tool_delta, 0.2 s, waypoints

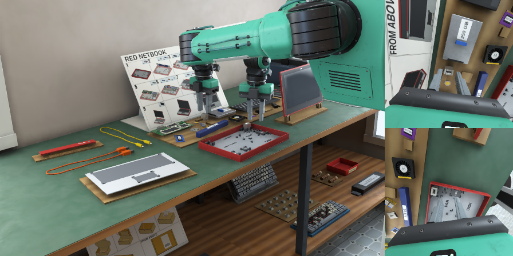R 206 519 1545, -1 100 -1, 93 1 -38, 29. L 29 531 1702, 0 100 1, 71 1 -70, 34. Base. Camera 582, -1 34 94, 100 3 0

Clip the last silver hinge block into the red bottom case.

R500500500 L500500509 B500500500
